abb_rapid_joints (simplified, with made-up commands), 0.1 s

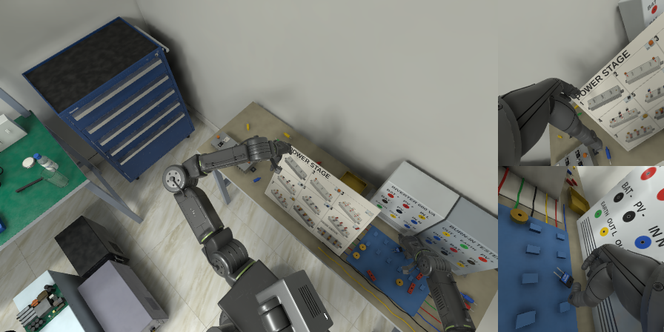R joints 96 48 -116 87 102 -31 -21, 598 -203 46, 10 -7 -99, 61 79 0, 16, tips 14 19 90, 14 60 92, 5 37 62, -8 34 55, -18 33 50. L joints 147 78 -118 119 90 -81 40, 448 331 313, 0 0 -100, -100 0 0, 81, tips 13 10 103, 18 -89 104, 3 -90 105, -11 -90 102, -24 -88 86. Torso joints 678. Base. Camera 53 19 1211, 29 37 -88, 71 -70 -7
T_ROB_R: MoveAbsJ [95.8,47.5,-116.1,87.3,101.7,-31.1,-21.2], v10, fine, tool0;
T_ROB_R: g_MoveTo 16.5;
T_ROB_R: Set_thumb [14.5,19.4,90.5];
T_ROB_R: Set_index [14.2,60.0,91.7];
T_ROB_R: Set_middle [5.4,36.9,61.9];
T_ROB_R: Set_ring [-8.1,33.8,55.3];
T_ROB_R: Set_little [-18.0,33.2,50.0];
T_ROB_L: MoveAbsJ [147.4,78.2,-118.4,119.2,89.5,-80.6,40.0], v10, fine, tool0;
T_ROB_L: g_MoveTo 80.6;
T_ROB_L: Set_thumb [12.6,10.4,103.3];
T_ROB_L: Set_index [17.7,-89.1,104.2];
T_ROB_L: Set_middle [3.4,-89.5,105.2];
T_ROB_L: Set_ring [-10.5,-90.1,102.1];
T_ROB_L: Set_little [-23.7,-87.9,85.7];
Set_torso [677.8];
Set_base [0.0,0.0,0.0];

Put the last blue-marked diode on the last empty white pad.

T_ROB_R: MoveAbsJ [95.7,47.4,-116.2,87.3,101.4,-30.8,-21.0], v10, fine, tool0;
T_ROB_R: g_MoveTo 16.4;
T_ROB_R: Set_thumb [14.5,19.3,90.5];
T_ROB_R: Set_index [14.3,60.1,91.7];
T_ROB_R: Set_middle [5.4,36.8,61.6];
T_ROB_R: Set_ring [-8.2,33.1,54.7];
T_ROB_R: Set_little [-17.8,33.2,50.1];
Set_base [0.1,0.1,0.0];
